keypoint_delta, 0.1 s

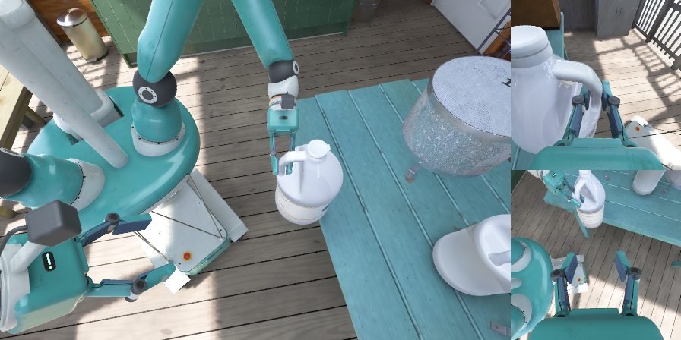R -150 319 69, 55 74 39, 55 3 -83, 64. L 38 491 279, -4 38 -93, -100 -1 4, 17. Camera 741, -4 87 49, 100 5 0

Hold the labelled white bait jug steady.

R528489514505510487490511479 L476497462503499501469498499
